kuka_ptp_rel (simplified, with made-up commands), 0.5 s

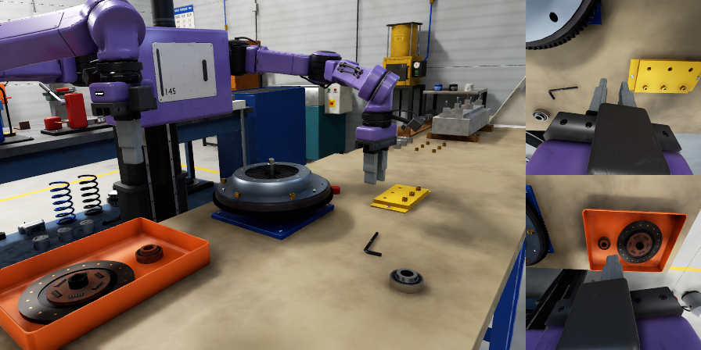R joints 85 83 104 122 -45 -120 64, 409 -343 222, 0 0 -100, 27 -96 0, 0. L joints 81 27 90 68 -65 -100 -116, 606 154 94, 0 0 -100, 14 99 0, 25. Torso joints 790. Base. Camera 997 -664 361, -65 71 -28, 75 66 -5

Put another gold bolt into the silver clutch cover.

R: PTP_REL {A1 0.11, A2 0.03, A3 0.06, A4 0.02, A5 0.21, A6 -0.18, A7 0.11}
R: GRIP(0.3)
L: PTP_REL {A1 -2.12, A2 -0.11, A3 1.16, A4 -13.19, A5 -0.90, A6 2.66, A7 -0.55}
SET_torso({t1 -0.9})
